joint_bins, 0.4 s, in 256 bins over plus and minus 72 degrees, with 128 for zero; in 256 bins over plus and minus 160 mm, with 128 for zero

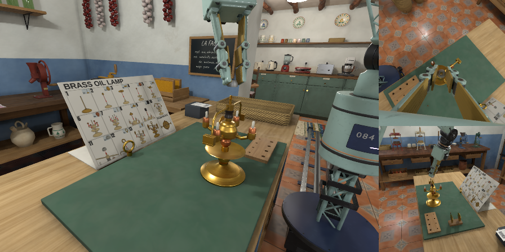R joints 42 35 96 30 53 -107, 705 -433 315, 27 29 -92, 72 -70 -1, 26. Torso joints 162. Camera 1180 -260 355, -79 -50 -35, -55 84 3

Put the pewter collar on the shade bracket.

127 129 129 128 125 128 27 128
